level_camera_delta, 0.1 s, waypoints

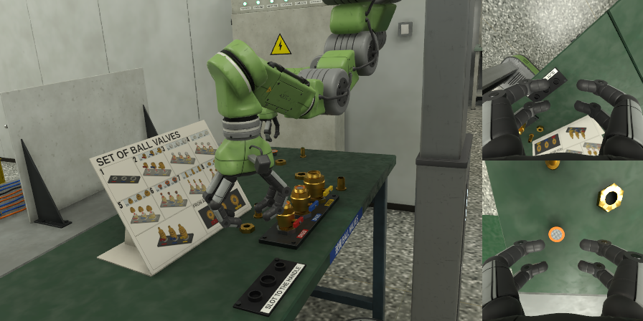R 78 464 1785, 1 100 -1, -41 -1 -91, 47, tips 19 -32 131, 18 32 131, -18 31 131, -18 -31 130. L -11 320 702, 0 100 0, -94 0 -33, 37, tips 19 27 130, 18 -26 131, -18 -26 130, -18 26 131. Base. Camera 532, -2 29 96, 100 8 0

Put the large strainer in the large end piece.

R500503513501500500501t500500500i500501500m500499500r500501500 L500500499500501500500t500499500i500500500m500500500r500500500 B500500500
